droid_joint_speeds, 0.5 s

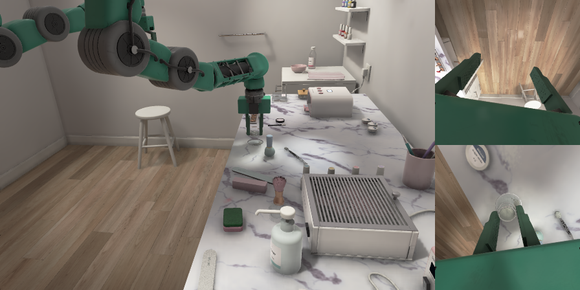R joints 14 -13 66 32 147 104 -61, 474 -357 34, 0 0 -100, 24 -97 0, 34. L joints -12 8 85 19 122 145 134, 535 127 309, 0 0 -100, 0 100 0, 104. Torso joints 412. Base. Camera -554 -678 475, 83 38 -41, 39 -92 -6

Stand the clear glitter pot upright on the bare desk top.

[0.32, 0.37, -0.21, -0.20, 0.03, -0.06, -0.29, 0.75, 0.00, 0.00, 0.00, 0.00, 0.00, 0.00, 0.00, 0.00, 0.000, 0.000, 0.000, 0.000]
